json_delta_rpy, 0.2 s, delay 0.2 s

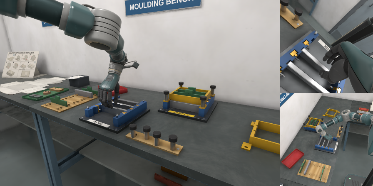R 491 -204 66, 2 0 -100, -99 -16 -2, 25, tips 15 27 124, 21 68 126, 4 67 125, -13 66 122, -28 67 109. Base. Camera -46 -713 347, 79 53 -30, 54 -84 -3

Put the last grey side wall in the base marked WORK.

{"arm": {"position": {"x": -3.4, "y": 43.8, "z": 5.2}, "rotation": {"roll": -0.1, "pitch": 1.7, "yaw": -6.2}, "grip": 0.27}}
